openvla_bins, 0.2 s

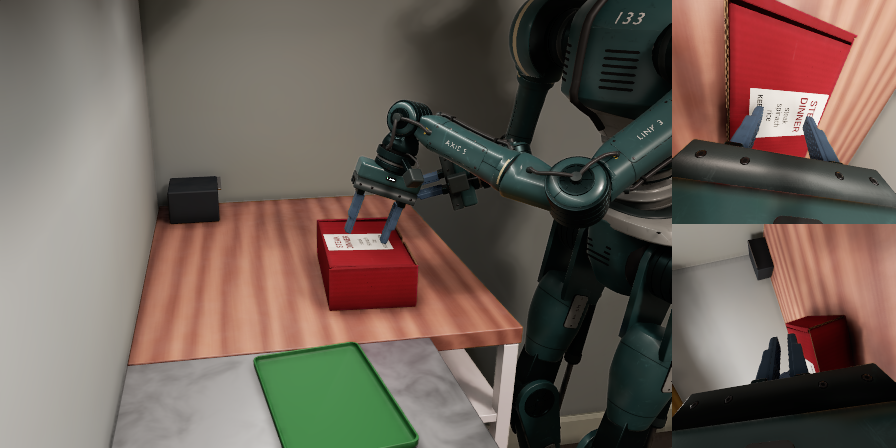R 142 -64 1286, -94 26 20, 31 91 29, 12. L 55 12 1171, -33 90 30, -94 -28 -20, 56. Base. Camera 508, 0 -94 -34

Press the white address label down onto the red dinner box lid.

128 127 128 128 128 127 28 128 123 126 128 128 128 131 128 128 128
